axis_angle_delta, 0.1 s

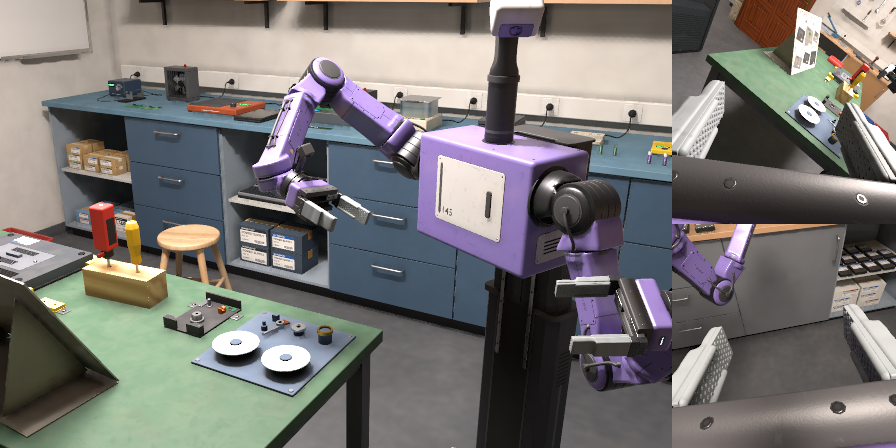R 433 -14 278, -24 94 -26, 95 28 15, 94. L 368 456 257, 78 -62 -7, -56 -75 36, 94. Base. Camera 1106 973 698, -52 -79 -34, -84 55 0

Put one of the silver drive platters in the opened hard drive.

right position: 3.0 2.4 -4.6; rotation: -0.57 0.30 -0.76 20.3
left position: 0.0 0.0 0.0
base: 0.0 0.0 0.0
